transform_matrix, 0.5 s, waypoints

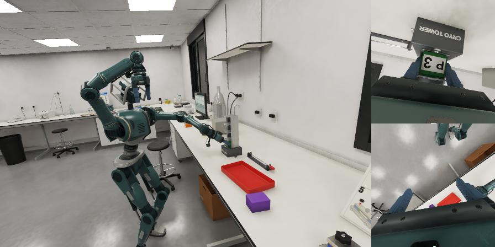R 320 -303 1392, 0 0 -100, 0 100 0, 110. L 726 98 993, 70 38 -60, -48 88 0, 56. Base. Camera 794 -1133 1463, -28 93 -24, 96 27 -9
right matrix: -1.000 0.000 0.001 0.320 0.000 1.000 0.000 -0.303 -0.001 0.000 -1.000 1.392; gripper: 0.110
left matrix: -0.527 -0.482 0.700 0.726 -0.291 0.876 0.384 0.098 -0.798 -0.001 -0.602 0.993; gripper: 0.056
base: 0.000 0.000 0.000

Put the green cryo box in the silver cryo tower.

right matrix: -1.000 0.000 0.000 0.320 0.000 1.000 0.000 -0.302 0.000 0.000 -1.000 1.392
left matrix: -0.526 -0.482 0.701 0.727 -0.290 0.876 0.385 0.099 -0.800 -0.001 -0.600 0.994; gripper: 0.071
